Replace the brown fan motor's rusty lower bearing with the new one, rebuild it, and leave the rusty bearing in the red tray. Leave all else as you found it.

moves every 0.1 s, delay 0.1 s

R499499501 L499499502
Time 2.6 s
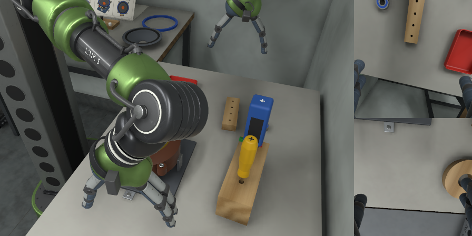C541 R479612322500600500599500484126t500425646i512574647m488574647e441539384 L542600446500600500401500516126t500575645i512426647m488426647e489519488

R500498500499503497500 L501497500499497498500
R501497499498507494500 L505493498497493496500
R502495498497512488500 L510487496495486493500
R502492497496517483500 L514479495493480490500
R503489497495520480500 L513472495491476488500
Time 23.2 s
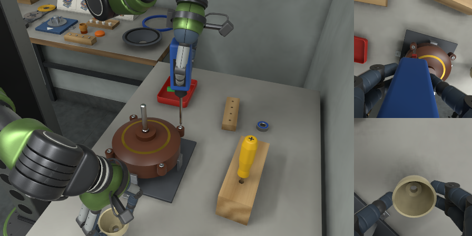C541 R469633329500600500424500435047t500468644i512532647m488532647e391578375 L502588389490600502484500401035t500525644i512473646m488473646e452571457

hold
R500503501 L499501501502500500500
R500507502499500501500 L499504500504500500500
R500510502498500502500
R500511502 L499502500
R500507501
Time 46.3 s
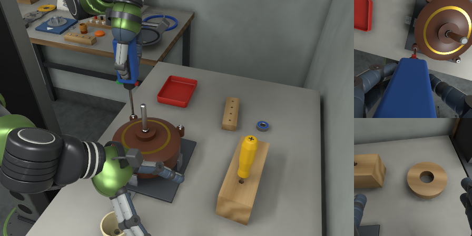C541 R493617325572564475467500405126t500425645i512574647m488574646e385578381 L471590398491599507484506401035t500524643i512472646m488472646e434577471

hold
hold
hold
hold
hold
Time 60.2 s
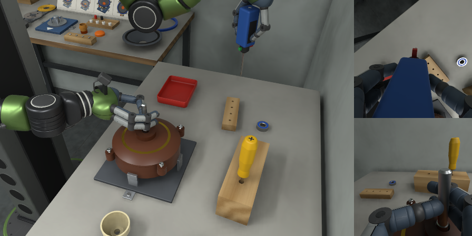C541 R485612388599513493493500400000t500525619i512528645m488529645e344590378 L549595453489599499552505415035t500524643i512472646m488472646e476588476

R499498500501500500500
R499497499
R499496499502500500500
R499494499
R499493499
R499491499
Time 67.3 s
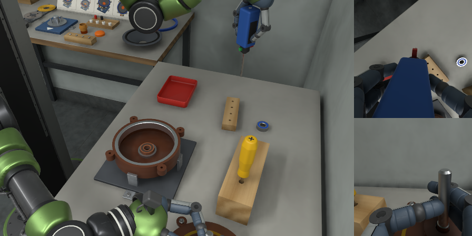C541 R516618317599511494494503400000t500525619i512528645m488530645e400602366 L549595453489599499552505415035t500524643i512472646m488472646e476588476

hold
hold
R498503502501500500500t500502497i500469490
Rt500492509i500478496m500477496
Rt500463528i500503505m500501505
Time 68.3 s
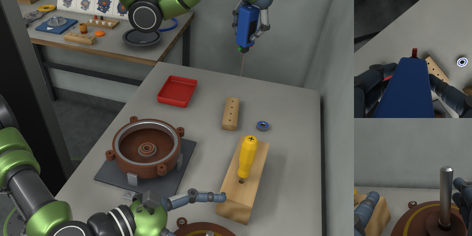C541 R516618317599510494494503400115t500436649i512568649m488568649e401602365 L549595453489599499552505415035t500524643i512472646m488472646e476588476

hold
R497500500t500503499i500497499m500497499
R486498501t500512500i500488500m500488500
R474496504500501501500t500512500
R464494512502502505500t500511500i500489500m500489500
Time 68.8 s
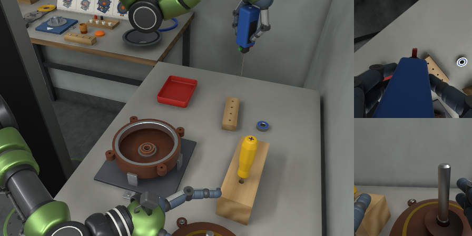C541 R514619317599511494493503400114t500434646i512565647m488565647e400602366 L549595453489599499552505415035t500524643i512472646m488472646e476588476

R462493520504504511500t500511500i500489500m500489500
R468493527506505516500t500511500i500489500m500489500
R477494532507506519500t500511500i500489500m500489500
R484494533508507520500t500511498i500489498m500489498
R486495534508508521500t500511493i500489494m500489494
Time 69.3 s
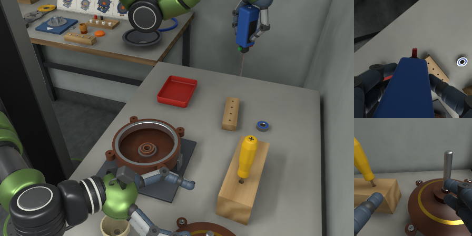C541 R502617326595530489486508401082t500450646i512549647m488549647e389603378 L549595453489599499552505415035t500524643i512472646m488472646e476588476

R487495533508508521500t500512488i500488489m500488489
R487495533508507521500t500512486i500487486m500487486
R487496533509507521500t500509494i500495497m500495497
R487497533509507521500t500514495i500490497m500490497
R487498533508508521500t500503497i500497496m500498496
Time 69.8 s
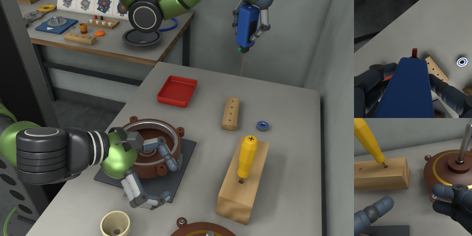C541 R496616340580558485472513405048t500468632i512533635m488533635e381602384 L549595453489599499552505415035t500524643i512472646m488472646e476588476

R487500533508508521500t500509495i500492496m500492496
R487502533508507521500t500496499i500501497m500501497
R488503533509507522500t500496500i500502499
R488504532509507522500
R488505532509508522500
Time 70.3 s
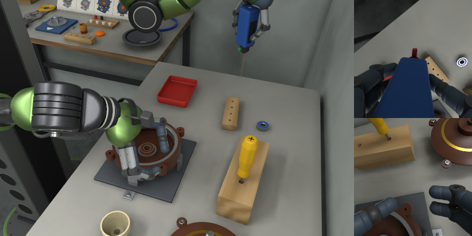C541 R491617353557581485459512410041t500471629i512528631m488528631e378602383 L549595453489599499552505415035t500524643i512472646m488472646e476588476

R488506533508508521500
R488507533508508521500
R487508533508507521500
R488509532509507522500 Lt500462480
R488509532509507522500
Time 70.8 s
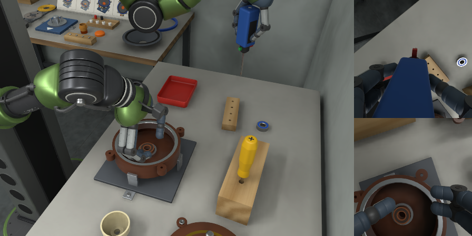C541 R486621367528595490446508416043t500469629i512529631m488529631e382602378 L549595453489599499552505415035t500524643i512472646m488472646e476588476

R489509531508507521500
R490507526507506518500
R492505521506505513500
R494503513504503508500
R497501506502502504500
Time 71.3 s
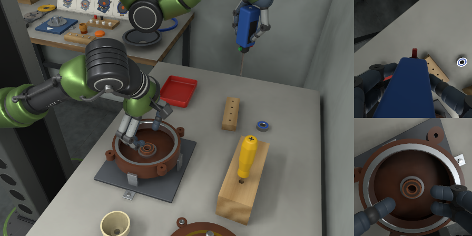C541 R481624378502600499437500422043t500469629i512529631m488529631e390603376 L549595453489599499552505415035t500524643i512472646m488472646e476588476

R498500502
hold
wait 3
R499500499
R499501498
hold
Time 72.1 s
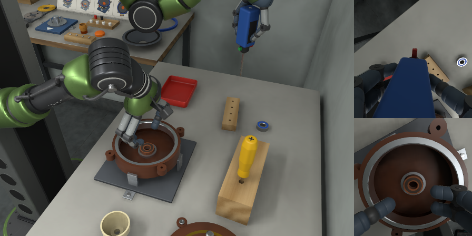C541 R481625379500600500437500423043t500469629i512529631m488529631e391603376 L549595453489599499552505415035t500524643i512472646m488472646e476588476

R499501499
hold
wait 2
R498512500
R498523500
R498530501
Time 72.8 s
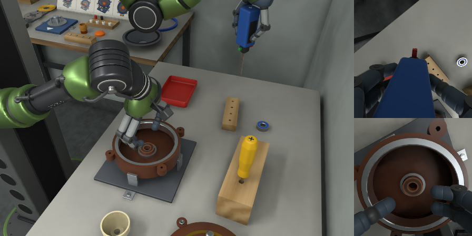C541 R481626379500600500437500423043t500469629i512529631m488529631e390603376 L549595453489599499552505415035t500524643i512472646m488472646e476588476

R498527500
R498519500
R499510500
hold
hold
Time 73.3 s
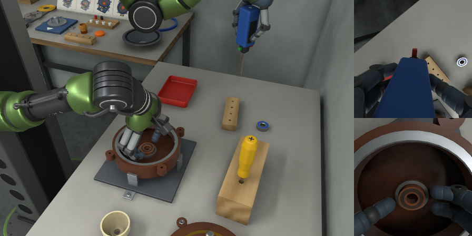C541 R480636379500600500437500423043t500469629i512529631m488529631e387603376 L549595453489599499552505415035t500524643i512472646m488472646e476588476

hold
Rt500504500i500496500m500495500
Rt500505500i500495500
Rt500505500i500495500m500495500
Rt500505500i500495500m500495500
Rt500505500i500495500m500495500
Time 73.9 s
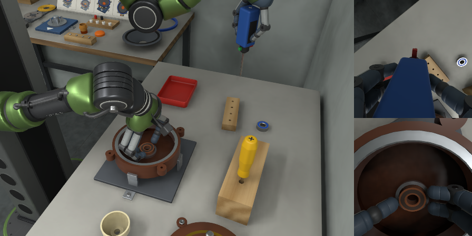C541 R481636379500600500437500423034t500474629i512525631m488525631e387603376 L549595453489599499552505415035t500524643i512472646m488472646e476588476

Rt500505500i500495500m500495500
Rt500499500i500495500m500495500
Rt500499500i500495500m500495500
Rt500506497i500496498m500496498
Rt500518489i500488493m500488493
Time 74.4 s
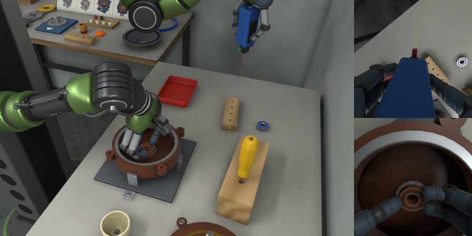C541 R481636379500600500437500423026t500476630i512520631m488519631e387603376 L549595453489599499552505415035t500524643i512472646m488472646e476588476

Rt500526481i500481488m500481488
Rt500526480i500478486m500478486
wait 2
R499496500
R499492500
R499487500
R499482500
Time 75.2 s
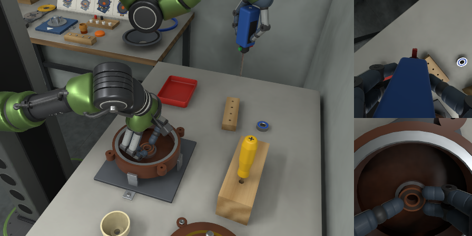C541 R481636379499600500437500423022t500480628i512519631m488519631e387603376 L549595453489599499552505415035t500524643i512472646m488472646e476588476

R499473501
R500468505
R505469522500498500500
R510476541500497500500
R515485558500495500500
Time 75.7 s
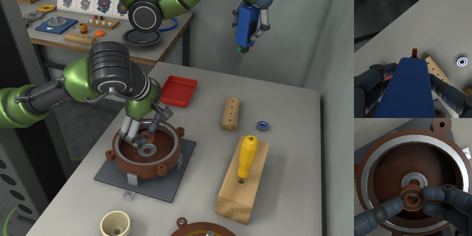C541 R481625381500600500437500422022t500480628i512519631m488519631e391603376 L549595453489599499552505415035t500524643i512472646m488472646e476588476

R516491566501495500500
R517496569501495500500
R517500569501495500500
R517506569501495499500
R517511568501495499500
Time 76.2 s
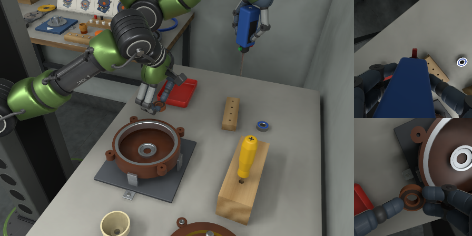C541 R487622403500600500442499419022t500480628i512519631m488519631e401602378 L549595453489599499552505415035t500524643i512472646m488472646e476588476

R517516567501495499500
R517520566501495500500
R516523565501495500500
R515524562500496499500
R513521553501496499500
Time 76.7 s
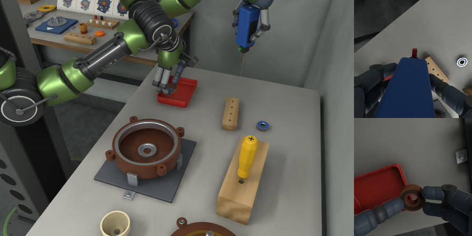C541 R495628434499600500448500414022t500480628i512519631m488519631e412600385 L549595453489599499552505415035t500524643i512472646m488472646e476588476

R510517541
R506510525
hold
R500501503
hold
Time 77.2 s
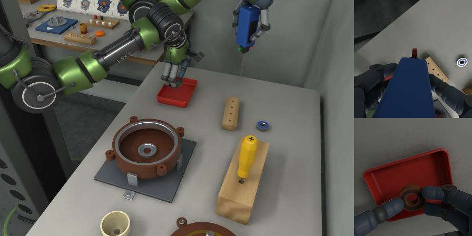C541 R500635450500600500451500413022t500480628i512519631m488519631e418597392 L549595453489599499552505415035t500524643i512472646m488472646e476588476

hold
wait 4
R499498499
hold
hold
R499510499
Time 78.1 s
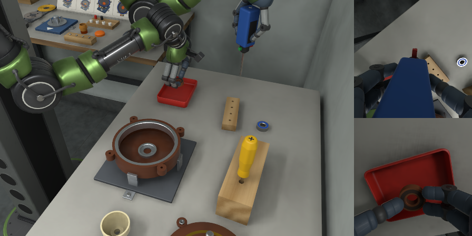C541 R500635450500600501451501413022t500480628i512519631m488519631e418597392 L549595453489599499552505415035t500524643i512472646m488472646e476588476

R499521499500500501500
R498526499
R499523500
R499515500
hold
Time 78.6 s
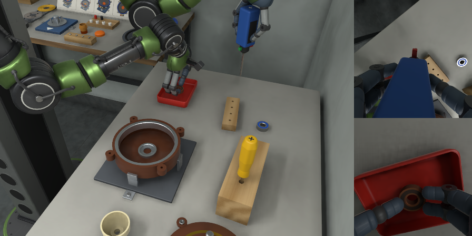C541 R500643450499600500451500413022t500480628i512519631m488519631e417598391 L549595453489599499552505415035t500524643i512472646m488472646e476588476

hold
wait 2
Rt500514492i500488494m500487494
Rt500499500i500499500m500499500
Rt500498500i500501500m500501500
Rt500497500i500503500m500503500
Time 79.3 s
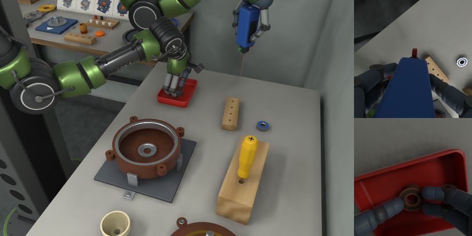C541 R500644450499600501451500413022t500480628i512519631m488519631e417598391 L549595453489599499552505415035t500524643i512472646m488472646e476588476

Rt500496500i500505500m500505500
Rt500491501i500510500m500511500
hold
Rt500494501m500506499
hold
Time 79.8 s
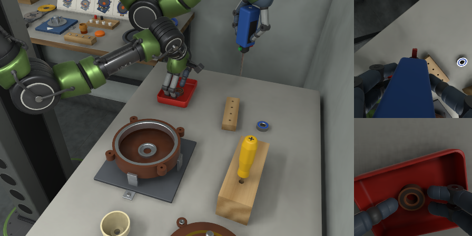C541 R500644450499600501451500413039t500472628i512527631m488528631e417598391 L549595453489599499552505415035t500524643i512472646m488472646e476588476

Rt500499501
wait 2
R499498499
hold
R499492499
R498481499
R505472495
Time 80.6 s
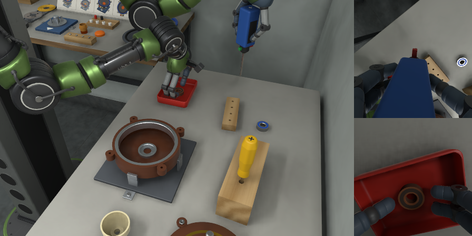C541 R500643450499600501451500413044t500469630i512530631m488530630e417598391 L549595453489599499552505415035t500524643i512472646m488472646e476588476

R517469487500501500500
R533474477500503500500
R546481469500504500500
R554487463500504500500
R557491461500505500500
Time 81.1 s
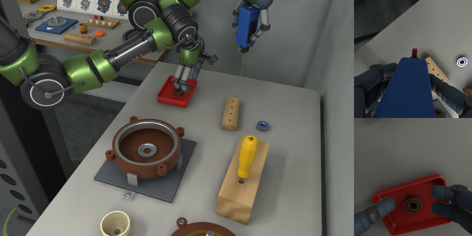C541 R511633443499600501449500414044t500469630i512530631m488530630e424595392 L549595453489599499552505415035t500524643i512472646m488472646e476588476

R558494459499505499500
R558497459499505499500
R559500459499505499500
R559502460500505499500
R558505460500505499500
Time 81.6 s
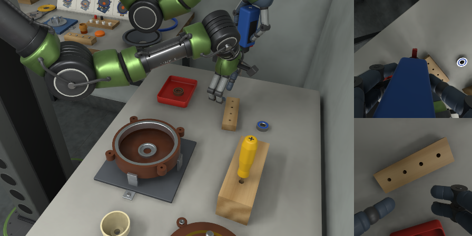C541 R536632427499600500443499418044t500469630i512530631m488530630e441587390 L549595453489599499552505415035t500524643i512472646m488472646e476588476

R558506460500505499500
R552506464500505499500
R543505470
R529504478500503499500
R515501487
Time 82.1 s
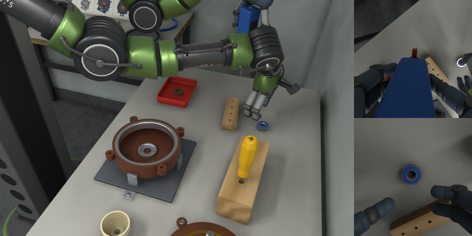C541 R558635413499600500438500422044t500469630i512530631m488530630e460571386 L549595453489599499552505415035t500524643i512472646m488472646e476588476

hold
hold
hold
hold
hold
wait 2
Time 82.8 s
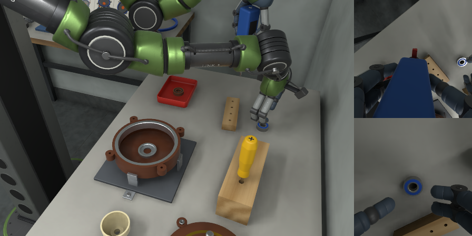C541 R561635410500600500437500422044t500469630i512530631m488530630e464567385 L549595453489599499552505415035t500524643i512472646m488472646e476588476

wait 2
R497509500
R497520500
R497528500
R498527500500500499500
R497519500
hold
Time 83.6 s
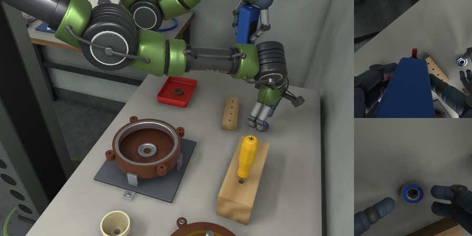C541 R560643411500600500437500422044t500469630i512530631m488530630e466564386 L549595453489599499552505415035t500524643i512472646m488472646e476588476

R497502499
hold
hold
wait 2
Rt500505500i500495500m500495500
hold
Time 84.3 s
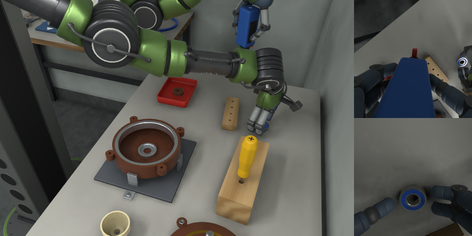C541 R560645411500600500437500422043t500469630i512530631m488530630e467563386 L549595453489599499552505415035t500524643i512472646m488472646e476588476

Rt500505500i500495500m500495500
Rt500505500i500495500m500495500
Rt500505500i500495500m500495500
Rt500505500i500495500m500495500
Rt500505500i500495500m500495500
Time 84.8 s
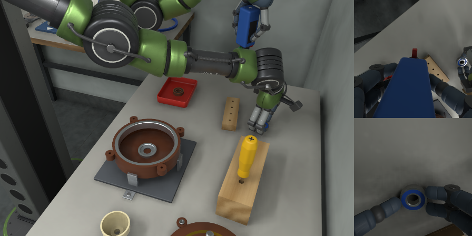C541 R560645411500600500437500422027t500477629i512522631m488522630e467563386 L549595453489599499552505415035t500524643i512472646m488472646e476588476

Rt500501500i500499500m500499500
Rt500503498i500497498m500498499
Rt500503498
R496493499t500505498i500495498m500496499
R493482498m500496498
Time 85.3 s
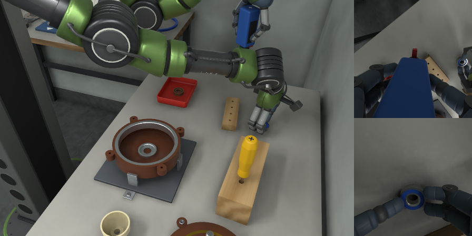C541 R560645411500600500437500422023t500480628i512520631m488520630e467563386 L549595453489599499552505415035t500524643i512472646m488472646e476588476

R483473494t500505498i500495498
R470470488t500506497i500495498m500496498
R456471482t500507497
R447471479t500508496i500494497m500495498
R442471477
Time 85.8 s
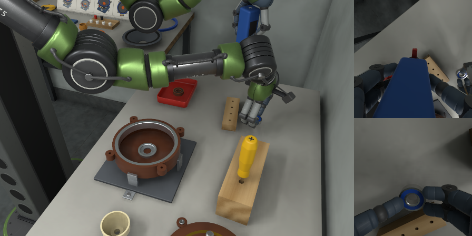C541 R553637408501600500437501422022t500480629i512520631m488519630e455577384 L549595453489599499552505415035t500524643i512472646m488472646e476588476

R439472476
R437473476t500509495i500493497m500494498
R436476475
R435480475t500510494i500492496m500493497
R434485474
